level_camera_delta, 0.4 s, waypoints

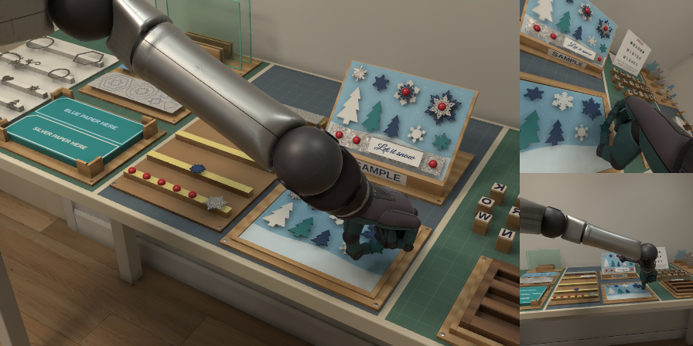R 149 624 688, 5 100 2, 89 -5 46, 6, tips 18 31 106, 18 61 108, 6 44 68, -10 41 60, -21 40 55. Base. Camera 644, -1 58 81, 100 2 0

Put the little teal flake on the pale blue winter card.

R500508500500500499496t500502499i501496499m500500500r500500500l500499500 B500500500
